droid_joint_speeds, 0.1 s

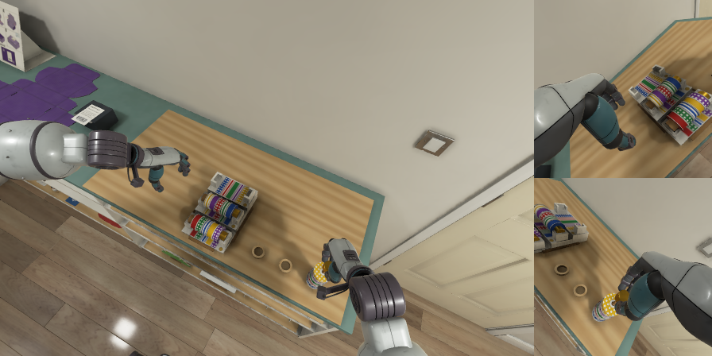R joints 30 67 -6 126 64 -72 17, 582 -368 201, 0 0 -100, 94 33 0, 24, tips 21 35 153, 30 79 154, 6 79 154. L joints 90 64 -74 129 55 -70 52, 610 199 213, 0 0 -100, -96 27 0, 74, tips 22 -11 153, 30 -104 155, 5 -105 155. Torso joints 510. Base. Camera 280 -222 944, 55 16 -82, 42 -90 10

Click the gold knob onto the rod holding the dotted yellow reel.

[-0.22, -0.02, 0.05, 0.03, -0.15, 0.18, 0.00, 0.93, 0.000, 0.000, 0.000, 0.000, 0.000, 0.000, 0.000, 0.000, 0.000, 0.00, 0.00, 0.00, 0.00, 0.00, 0.00, 0.00, 0.38, 0.000, 0.000, 0.000, 0.000, 0.000, 0.000, 0.000, 0.000, 0.000, 0.000, 0.000, 0.000, 0.00]
